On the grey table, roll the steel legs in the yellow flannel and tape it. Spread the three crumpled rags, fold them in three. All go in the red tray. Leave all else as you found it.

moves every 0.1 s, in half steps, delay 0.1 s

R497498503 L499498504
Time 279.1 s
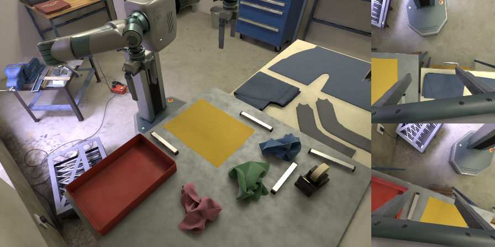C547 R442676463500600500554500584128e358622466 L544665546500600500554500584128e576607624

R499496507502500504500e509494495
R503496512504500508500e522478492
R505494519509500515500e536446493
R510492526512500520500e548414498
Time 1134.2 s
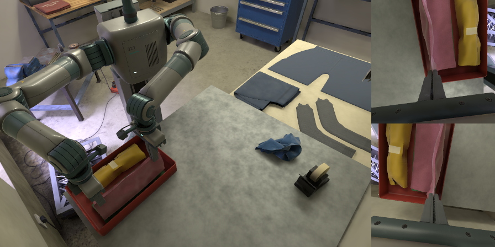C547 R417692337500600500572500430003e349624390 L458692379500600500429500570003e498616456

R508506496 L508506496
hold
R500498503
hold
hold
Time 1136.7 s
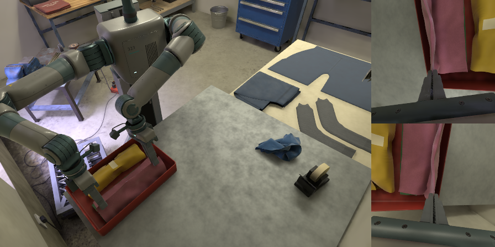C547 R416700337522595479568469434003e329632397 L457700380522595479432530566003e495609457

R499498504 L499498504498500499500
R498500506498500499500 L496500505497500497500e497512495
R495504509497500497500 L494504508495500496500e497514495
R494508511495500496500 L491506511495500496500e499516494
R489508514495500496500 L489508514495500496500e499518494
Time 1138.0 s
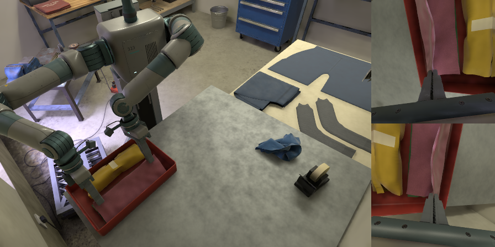C547 R410704343526593475567464435003e319636403 L451704386526593474433537565003e493611456

R480522522495500496500 L480524522495500496500e488524490
R482524522495500496500 L481526523497500495500e490532490
R484526520495500496500 L482526522497500495500e493538489
R485526519497500495500 L486526517495500496500e499544489
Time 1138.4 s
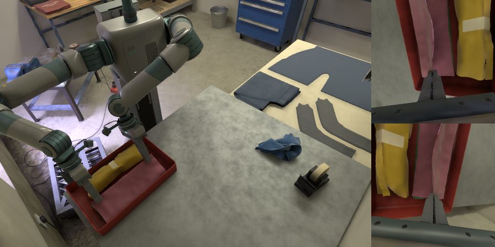C547 R406708347528592472566460436003e313639407 L448708389529592472434540564003e493615455

R487524516497500495500 L489524514495500496500e496542489
R490520512 L490522512495500496500e498540490
R491518511497500497500 L493520512e496534492
R495516509497500497500 L495516509497500497500e495528493
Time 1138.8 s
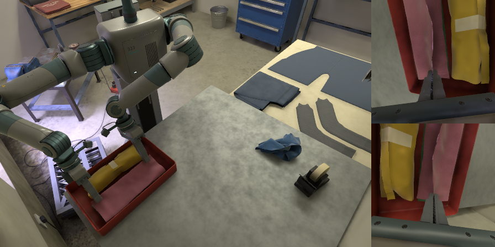C547 R404713349531590470565457437003e310641410 L445713392531590470435543563003e493621454

R497516507497500497500 L498516506497500497500
R498512506497500497500 L499512504
R499508504 L499508504497500497500
R500504503498500499500
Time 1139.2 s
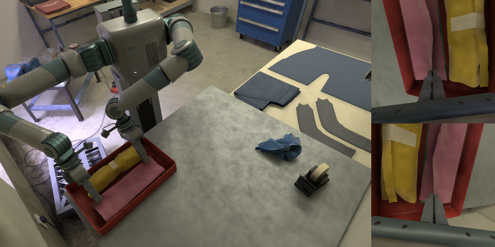C547 R403716350532589469564455438003e308642412 L444716392532589469436545562003e492625453

R500500503
hold
hold
R500500503498500499490 L500500503500500500490
R499500504498500499510 L499502504498500499510
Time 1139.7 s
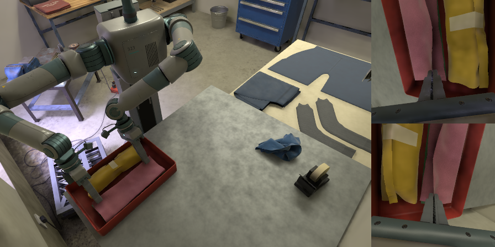C547 R403717350532589469564455438003e308643412 L444717393533589468436546562003e492625453

R498502506497500497505 L498504506498500499505
R497500507 L498502506498500499503e495514496
R495496506498500499508 L498498506e500514497
R496492505500500500512 L499494504500500500504
